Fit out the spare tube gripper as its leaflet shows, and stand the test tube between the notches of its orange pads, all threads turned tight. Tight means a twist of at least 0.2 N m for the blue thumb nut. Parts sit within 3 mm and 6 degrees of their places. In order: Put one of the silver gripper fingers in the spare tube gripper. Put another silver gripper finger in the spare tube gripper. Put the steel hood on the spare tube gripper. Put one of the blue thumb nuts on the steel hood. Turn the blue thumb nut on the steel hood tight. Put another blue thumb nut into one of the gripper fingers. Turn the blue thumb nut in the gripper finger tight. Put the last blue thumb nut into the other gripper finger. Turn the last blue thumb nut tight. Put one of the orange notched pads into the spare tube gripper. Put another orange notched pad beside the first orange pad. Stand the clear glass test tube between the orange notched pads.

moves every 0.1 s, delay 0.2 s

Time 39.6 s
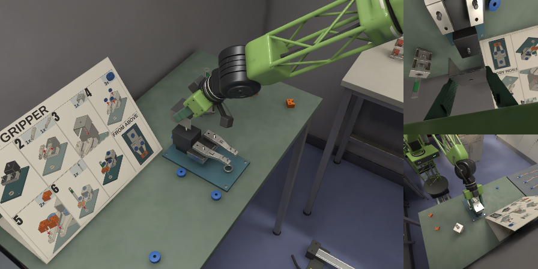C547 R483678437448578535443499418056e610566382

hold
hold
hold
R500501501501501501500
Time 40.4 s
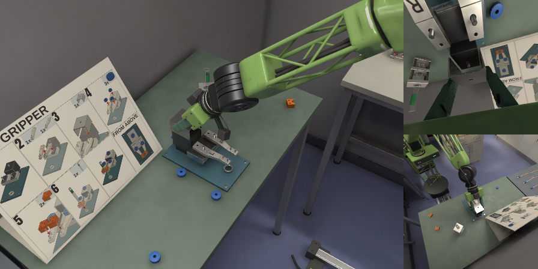C547 R483684436449578537441500419056e606570382

R500513500
R500510500
R500509500
R500507500500500499500
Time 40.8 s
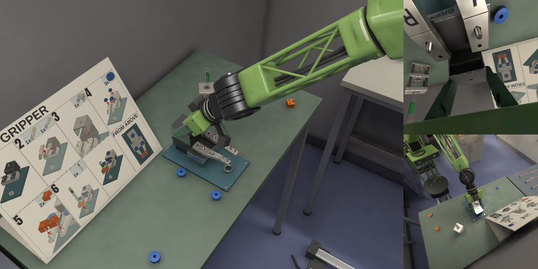C547 R483690437448577538441500419056e604572382

R500506500499500499500
R500505499499500498500
R501504500499500498500
hold
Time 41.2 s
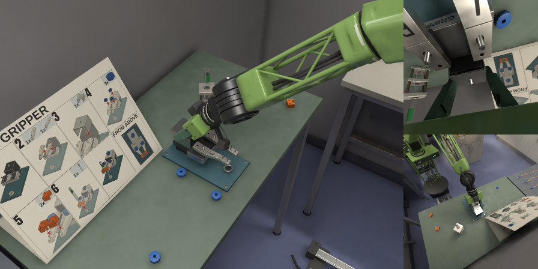C547 R483693436449577537441500419056e603574383

R500501500499500500500
hold
hold
R500491500
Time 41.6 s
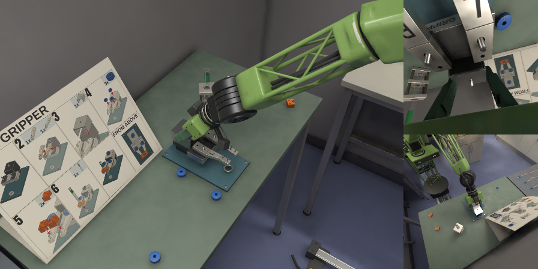C547 R483694436450579536441500419056e603575383

R500482500
R501475500
R500477500
R500477500
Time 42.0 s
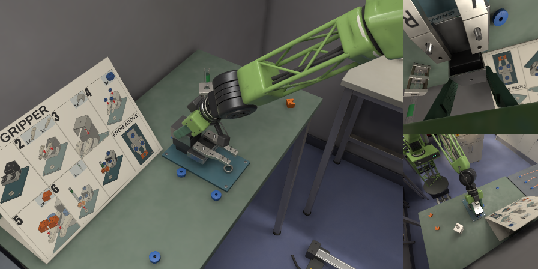C547 R483690436450579536441499419056e604573383

R500478500
R500485500
hold
hold
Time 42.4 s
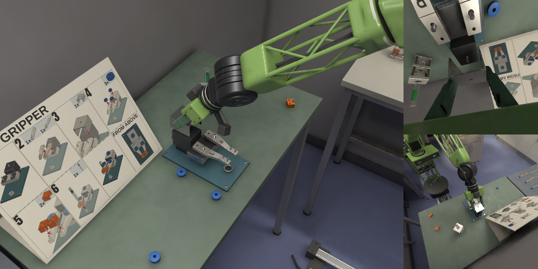C547 R483680436450579536441499419056e607568382

hold
R500508500501500501500
R500517500502500502500
R500520500
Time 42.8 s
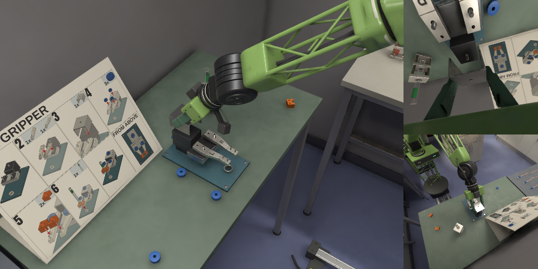C547 R483680436450579536441499419056e607568382

R500515500501499501500
R500513500
R500513500
R500510500
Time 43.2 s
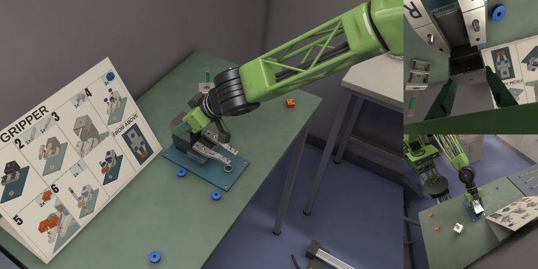C547 R483687436448577537442500419056e605571382

R500508500
R500507500
R500506500499501499500
R501505500499500498500
